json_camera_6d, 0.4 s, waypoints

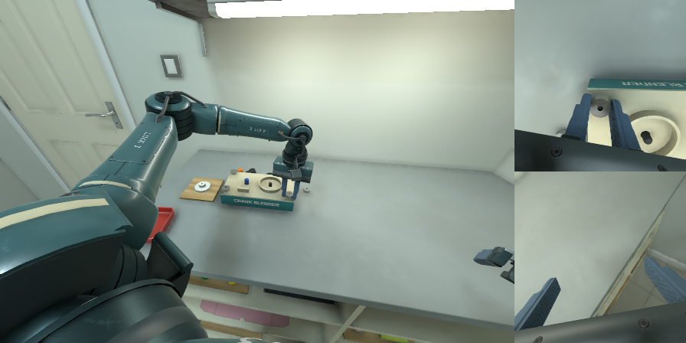R 421 176 255, 57 35 75, 59 46 -66, 110. L 105 73 565, 0 83 55, -94 -19 29, 24. Base. Head 39 34. Camera 441, 0 -83 -56
{"right": {"position": [0.421, 0.176, 0.255], "rotation": [0.573, -0.818, -0.055, 0.591, 0.459, -0.663], "gripper": 0.110}, "left": {"position": [0.105, 0.073, 0.565], "rotation": [-0.353, 0.519, -0.778, -0.936, -0.195, 0.294], "gripper": 0.024}, "base": [0.000, 0.000, 0.000], "head": [0.673, 0.589]}

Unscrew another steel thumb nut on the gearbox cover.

{"right": {"position": [0.422, 0.176, 0.254], "rotation": [0.573, -0.818, -0.055, 0.591, 0.459, -0.663], "gripper": 0.110}, "left": {"position": [0.106, 0.072, 0.566], "rotation": [0.571, 0.456, -0.683, -0.821, 0.320, -0.473], "gripper": 0.001}, "base": [0.000, 0.000, 0.000], "head": [0.671, 0.588]}
